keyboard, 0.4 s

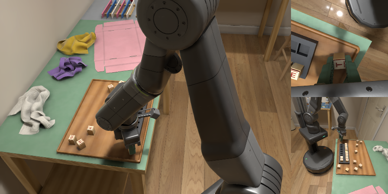R -85 711 506, 0 100 0, 29 0 -96, 21. Base. Camera 1552, -4 69 72, 100 5 0

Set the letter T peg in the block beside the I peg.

> d5 r36 w35 q10 x21
